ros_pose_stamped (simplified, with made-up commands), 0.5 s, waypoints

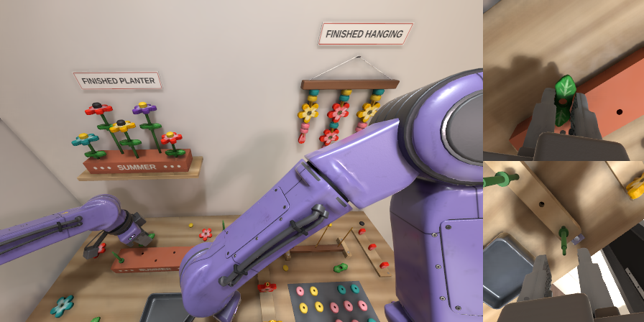R 236 12 140, 0 0 -100, -66 -75 0, 30. L 491 248 80, 13 -15 -98, -81 -58 -2, 19. Base. Camera 135 -19 642, 78 -18 -60, -22 -97 0
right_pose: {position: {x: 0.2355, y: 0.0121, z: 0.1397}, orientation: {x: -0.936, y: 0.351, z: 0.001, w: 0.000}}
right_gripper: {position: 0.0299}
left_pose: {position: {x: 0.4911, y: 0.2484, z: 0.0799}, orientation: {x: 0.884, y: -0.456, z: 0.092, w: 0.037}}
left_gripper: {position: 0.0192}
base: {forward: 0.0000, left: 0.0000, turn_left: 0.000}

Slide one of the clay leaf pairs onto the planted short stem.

right_pose: {position: {x: 0.2353, y: 0.0122, z: 0.1397}, orientation: {x: -0.936, y: 0.351, z: 0.001, w: 0.000}}
left_pose: {position: {x: 0.4415, y: 0.2642, z: 0.1282}, orientation: {x: 0.712, y: -0.697, z: 0.065, w: 0.061}}
left_gripper: {position: 0.0004}
